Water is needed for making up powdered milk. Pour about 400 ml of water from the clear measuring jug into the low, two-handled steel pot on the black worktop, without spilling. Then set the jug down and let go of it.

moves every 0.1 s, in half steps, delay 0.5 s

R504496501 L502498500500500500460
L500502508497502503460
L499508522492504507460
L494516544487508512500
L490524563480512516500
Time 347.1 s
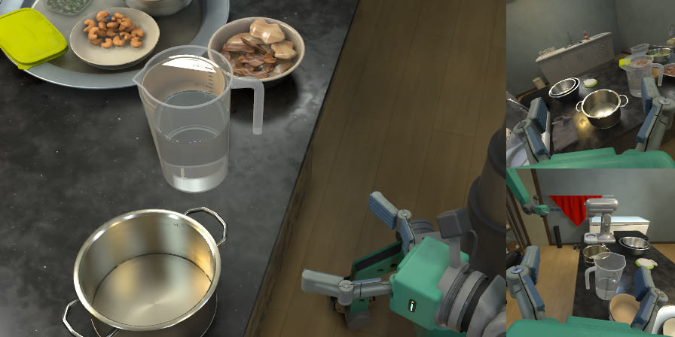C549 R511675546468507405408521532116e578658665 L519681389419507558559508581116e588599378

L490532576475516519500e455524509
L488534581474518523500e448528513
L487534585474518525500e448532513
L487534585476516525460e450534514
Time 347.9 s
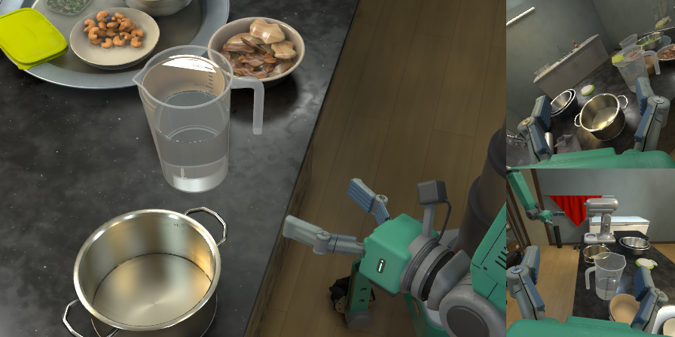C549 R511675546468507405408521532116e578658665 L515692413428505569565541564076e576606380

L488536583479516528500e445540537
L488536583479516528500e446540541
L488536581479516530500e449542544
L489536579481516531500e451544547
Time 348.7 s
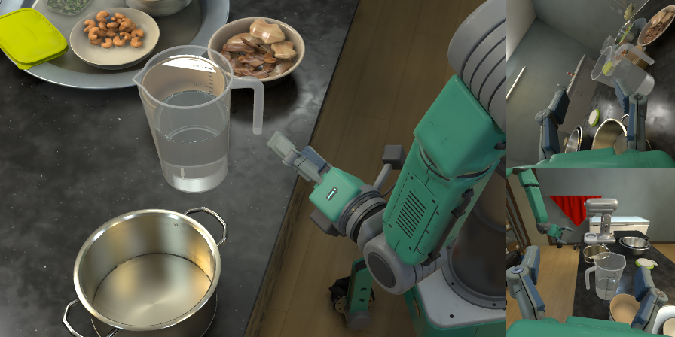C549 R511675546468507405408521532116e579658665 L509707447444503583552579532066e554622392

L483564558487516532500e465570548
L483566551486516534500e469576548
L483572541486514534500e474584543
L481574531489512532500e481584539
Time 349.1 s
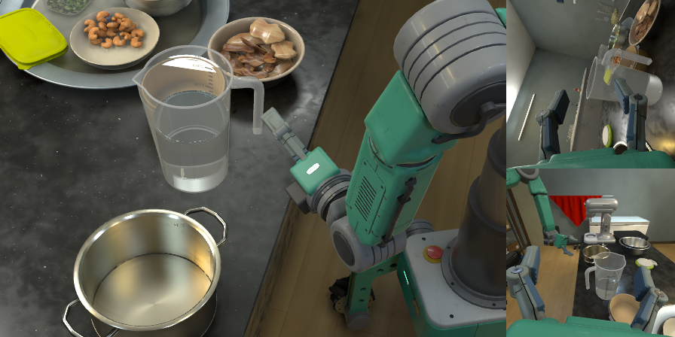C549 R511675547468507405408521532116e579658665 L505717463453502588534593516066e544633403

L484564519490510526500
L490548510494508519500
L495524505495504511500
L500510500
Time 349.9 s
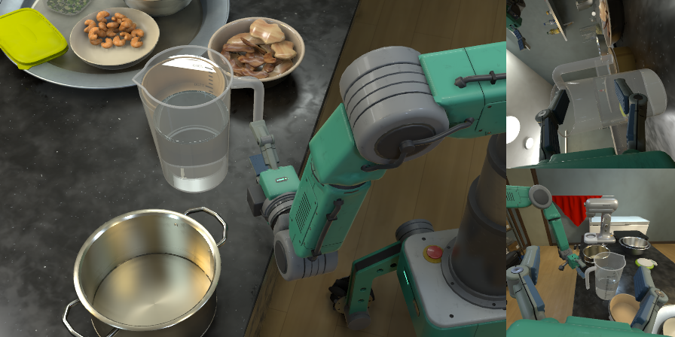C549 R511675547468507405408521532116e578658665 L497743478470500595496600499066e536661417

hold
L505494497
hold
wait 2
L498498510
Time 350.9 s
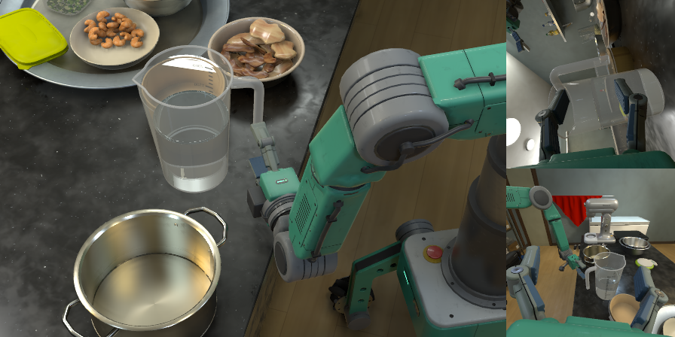C549 R511675547468507405408521532116e579658665 L498743478469500595496600498066e536661417

L483498558e495514542
L486498556e497512540
L487498550
L488496545
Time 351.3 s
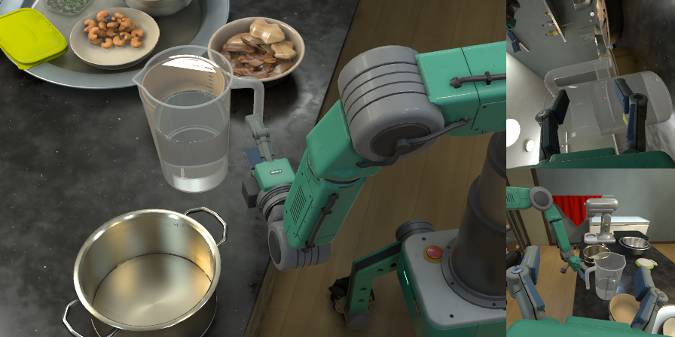C549 R511675547468507405408521532116e579658665 L495744486470500595496600498066e535663421

L489496539
L491496533500500502500
L494494525499500504500
L497492516498500508500
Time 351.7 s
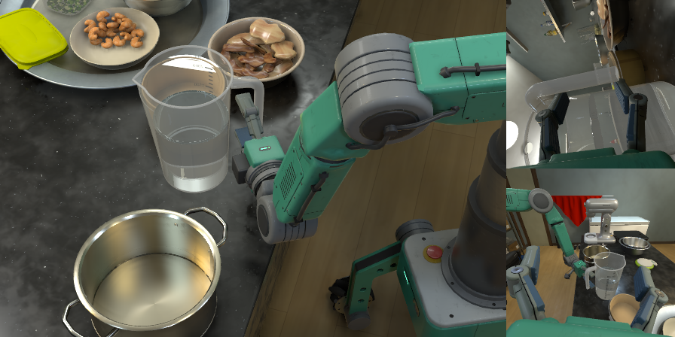C549 R511675547468507405408521532116e578658665 L491744499470500595496600498066e534665429

L498492508498500510500
L502492502498500510500
L502490500496500509500
L502490498496500509500
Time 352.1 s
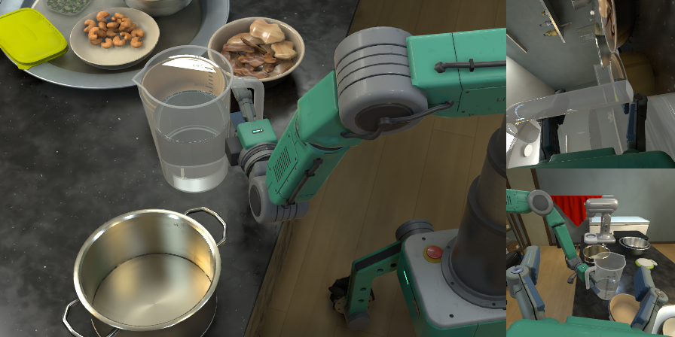C549 R511675547468507405408521532116e578658665 L489744506470500595495600498066e534666433

L502490498498500510500
L502492498498500508500
L500492498498500508500
L502492498498500508500
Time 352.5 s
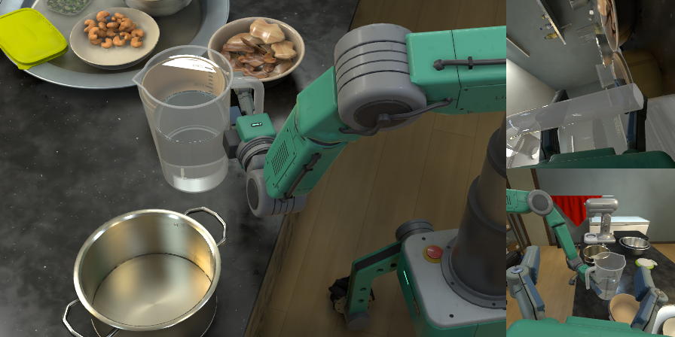C549 R511675547468507405408521532116e578658665 L488742507470500595488599496066e534665434

L502492498498500508500
hold
L504496499
hold
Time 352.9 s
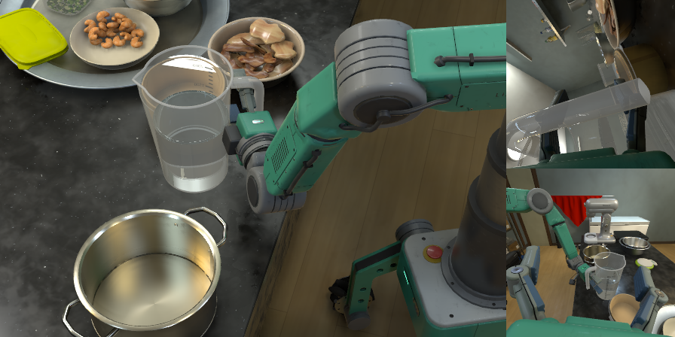C549 R511675547468507405408521532116e578657665 L488741507470500595481598494066e534664434

hold
L504488499499498504500
L504478499498498508500e498484508
L506468501498500510500
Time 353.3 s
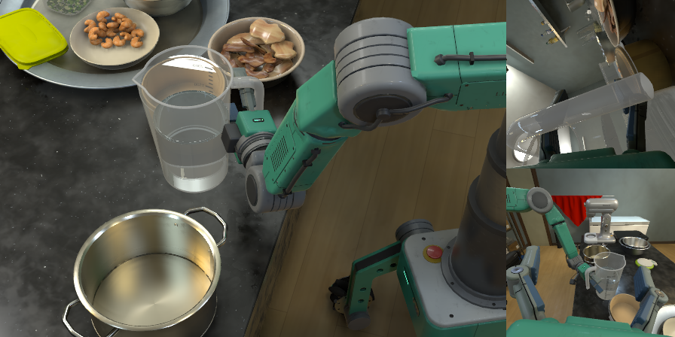C549 R511675547468507405408521532116e578657665 L488741507470500595479598493066e534664434

L504458501498498510500
L500452500498492510500
L496454501496484509500
L495462503496476507500
L493470505496470507500
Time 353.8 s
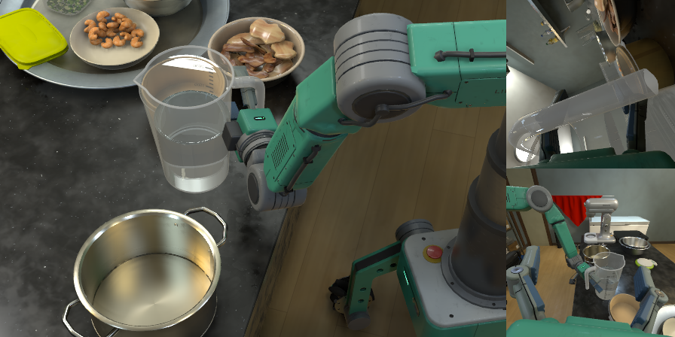C549 R510675547468507405408522532116e578658665 L488738507470500595477597493065e534661435

L491482504496468507500
L487486503496466507500e499500512
L487492501497466505500e500500518
L490492500495466505500e500502518
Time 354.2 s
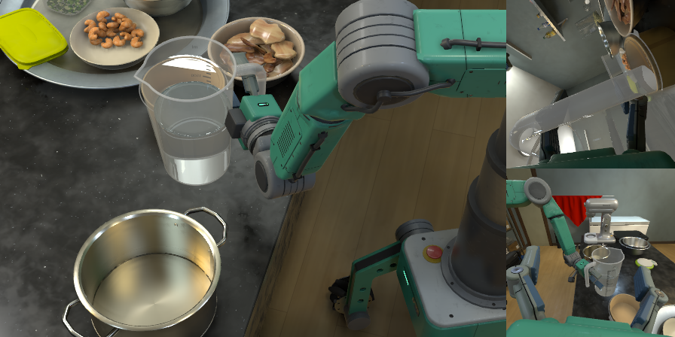C549 R511675547468507405408521532116e578658665 L487731508456500590477597489066e534654432

L488492497495466505500e499510514
L486490497494466507500
L485490495495466505500e499522506
L487492493495464503500e500528500
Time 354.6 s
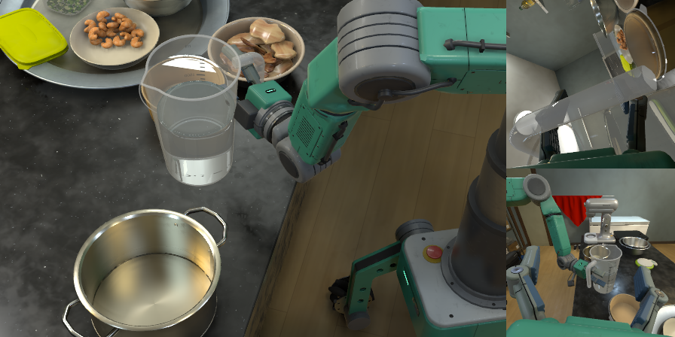C549 R511675547468507405408521532116e578658665 L484730508434500575481597484066e534654433

L485488486495464503500e500524500
L483482482498466502500e501520496
L481470475504470499500e501512488
L480462469511474494500e501516466
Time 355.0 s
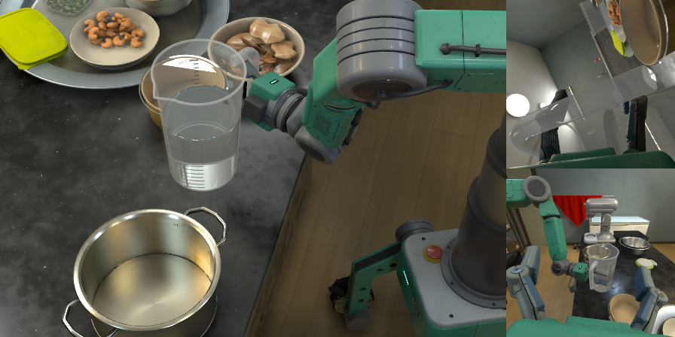C549 R511675547468507405408521532116e578658665 L481730508419500558485597480065e534657434

L480452461516476493500e505520440
L481448455520482492500e508520428
L484444453524490493500e511504433
L486446454526498491500
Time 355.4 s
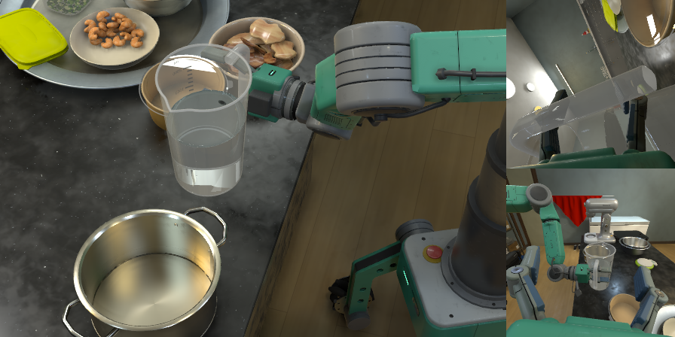C549 R511675547468507405408521532116e578658665 L476727503405500533494598482066e534662431

L487446458528502492500
L488458461526502491500
L491466465522500493500
L490470469518500494500
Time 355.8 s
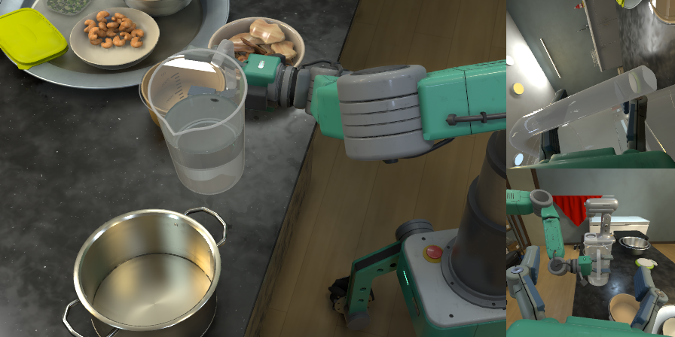C549 R511675546468507405408521532116e578658665 L471718494402502521502600503065e536667417

L496478479511500494500
L499484485507500495500
L502490492
L503490497
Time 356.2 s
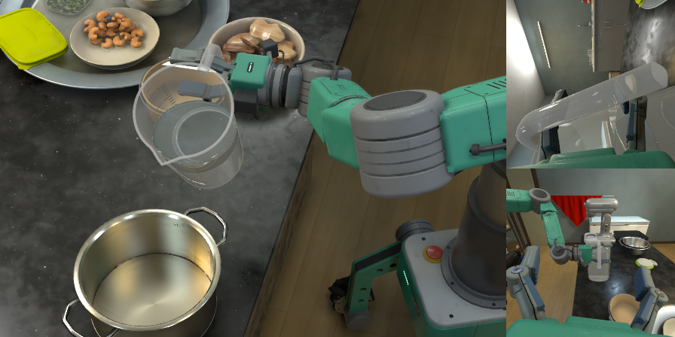C549 R511675546468507405408521532116e579658665 L468712487402502522508597523065e539664405

hold
hold
hold
hold
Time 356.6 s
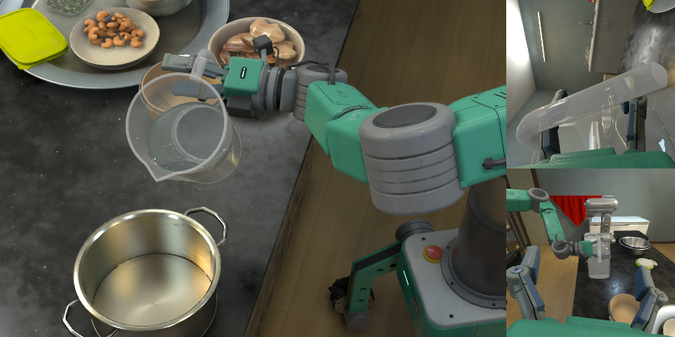C549 R511675546468507405408521532116e579658665 L467710483403503523510594532065e540664401

hold
L503490497498500498500
L501490494500500498500
L500488490503500497500
